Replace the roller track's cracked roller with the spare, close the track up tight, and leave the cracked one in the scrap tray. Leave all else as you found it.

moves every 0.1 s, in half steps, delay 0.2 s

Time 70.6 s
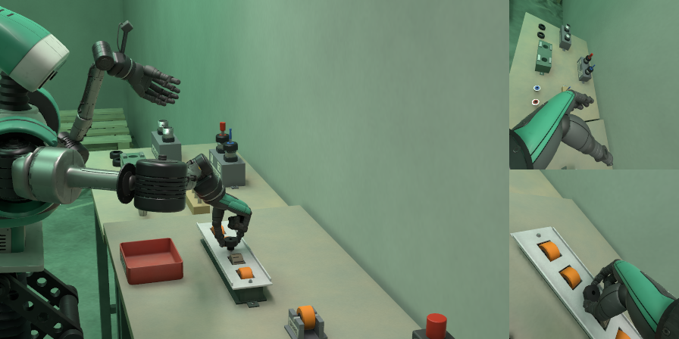C517 R485679687499600499571501571016t517525624i516567625m506544563r490542556l478542551e455611587 L446605776594535496513456411096t515512623i521394624m504394625r487393622l472396602e369651775

R504500500502426500500
R504500500502426500500
R504500500502424500500e503560518
R504500500502428502500
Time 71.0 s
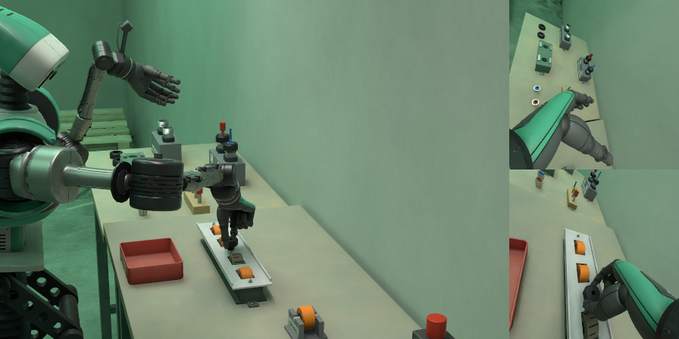C517 R485679687500600499520500598016t517525624i516567625m506545563r490543555l478542550e455613586 L445605776594535496513456411096t515512623i521394624m504394625r487393622l472396602e368651775

R502502500502438502500
R502496502500458500500
R502490502500482500500
R502488502
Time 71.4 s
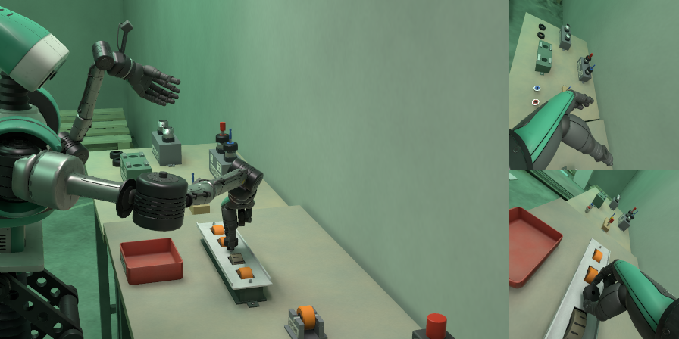C517 R485678687500600500473500596016t517525624i516567625m506545563r490543555l478542550e456621592 L446605776594535496513456411096t515512623i521394624m504394625r487393622l472396602e369651775

R502492500
hold
hold
R500506500
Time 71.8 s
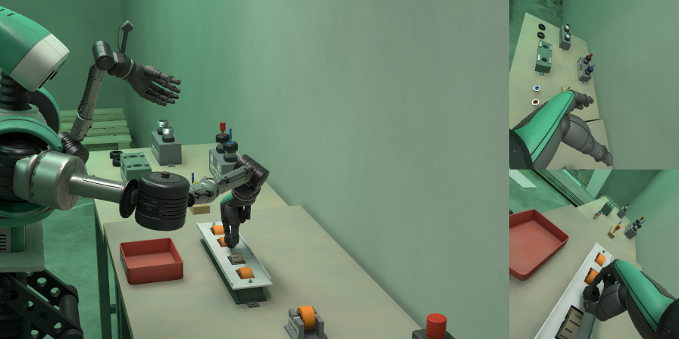C517 R486677687500600500469500595016t516525624i516568625m506545563r490543555l478542550e456621592 L446605776594535496513456411096t515512623i521394624m504394625r487393622l472396602e369651775

R500510500500494500500
R500510500500466500500
R502504502500436500500
R502502502500422500500
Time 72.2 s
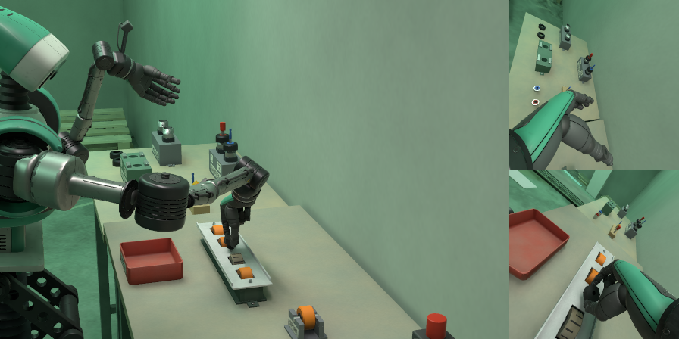C517 R485678686500600500465500594016t516525624i516568625m506545563r490543555l478542550e457622595 L446604776594535496513456411096t515512623i521394624m504394625r487393622l472396602e369651775

R504500502500418500500t498521494e506496589
R502500502500418500500
R500500500500420500500t489520494
R498500498498432500500t485518494
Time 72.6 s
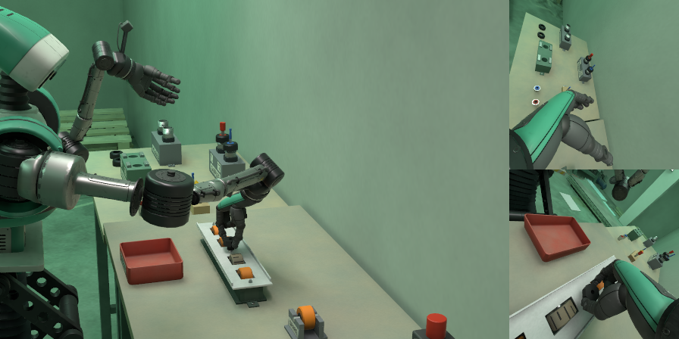C517 R486679687500600500421500561015t525527624i515569625m506545563r490543555l478542550e458623612 L446605776594535497513456411096t515512623i521394624m504394625r487393622l472396602e369651776

R500496502500450500500t483517494i504478493
R502492506500470500500t483515495i504477493
R502486506t482514495
R502486506
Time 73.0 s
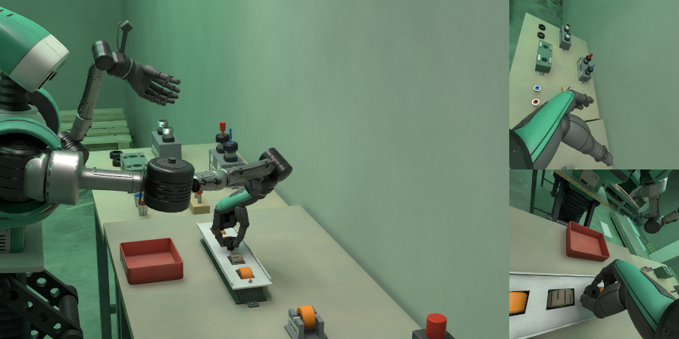C517 R485679686499600500403499523011t527531623i515568625m506545563r490543555l478542550e456622624 L445604775594535497513457411096t515512623i521394624m504394625r487393622l472396602e369651775

hold
hold
Rt498516495i501480493
R502498506t500517495
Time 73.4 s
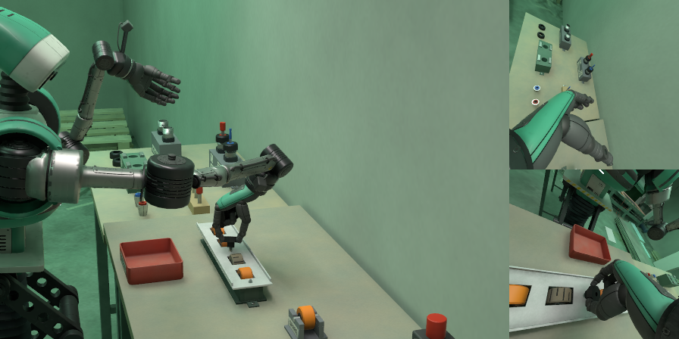C517 R485677686500600500402500520013t511528623i517567625m506545563r490543555l478542550e456622625 L446604776594535497513457411096t515512623i521394624m504394625r487393622l472396602e369651776

hold
Rt501517495
R502498504504500498500
R502498502510500499500t502518495
